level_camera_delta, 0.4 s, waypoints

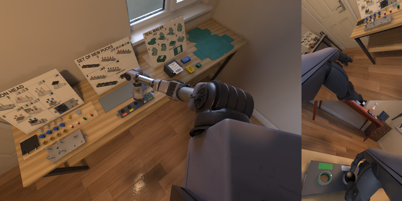R -73 843 431, 0 100 3, 9 3 -100, 12, tips 14 27 108, 22 64 109, 5 43 72, -11 40 64, -27 38 57. L -233 678 -322, 0 100 0, 97 0 -25, 96, tips 15 12 123, 26 -105 124, 5 -106 125, -16 -106 122, -40 -102 103. Base. Camera 865, 0 89 45, 100 0 0

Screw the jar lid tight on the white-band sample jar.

R501504500500561500488t504521491i499481490m500500496r500500496l500500497 L500500500t500500500 B500500500
